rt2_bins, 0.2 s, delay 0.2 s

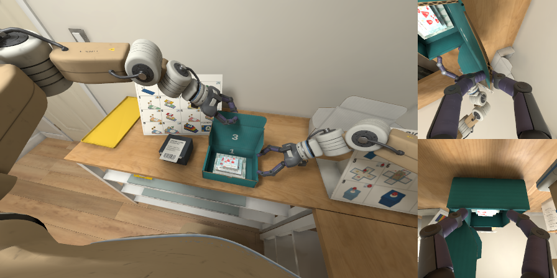R 415 -127 82, -1 68 -73, -100 0 1, 65, tips 0 -41 146, 0 40 147. L 481 3 252, 32 -71 -63, 89 0 45, 0, tips 0 6 145, 0 -9 146. Base. Head 12 50. Camera 94 15 573, 63 13 -77, 21 -98 0

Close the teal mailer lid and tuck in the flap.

0 128 128 128 128 128 128 121 128 128 128 128 128 128 118 128 124 127 83 127 255 128 128 128 128 128 128 128 128 128 128 128
